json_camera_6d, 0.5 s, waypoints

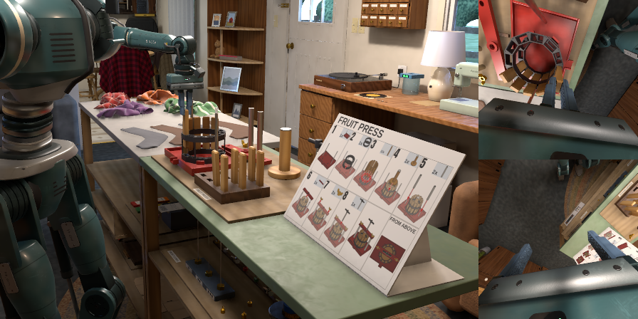R -192 -266 913, -1 96 28, 24 -27 93, 110. L -175 -158 1711, -1 96 28, -90 11 -42, 11. Base. Camera 519, 1 -96 -28
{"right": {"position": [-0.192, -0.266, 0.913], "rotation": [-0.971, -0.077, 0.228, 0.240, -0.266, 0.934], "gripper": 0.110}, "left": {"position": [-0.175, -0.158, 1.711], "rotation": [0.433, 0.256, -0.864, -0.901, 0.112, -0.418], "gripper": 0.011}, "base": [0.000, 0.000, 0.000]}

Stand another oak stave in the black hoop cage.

{"right": {"position": [-0.192, -0.266, 0.913], "rotation": [-0.971, -0.077, 0.228, 0.240, -0.266, 0.934], "gripper": 0.110}, "left": {"position": [-0.176, -0.117, 1.723], "rotation": [0.432, 0.255, -0.865, -0.902, 0.114, -0.417], "gripper": 0.000}, "base": [0.000, 0.000, 0.000]}
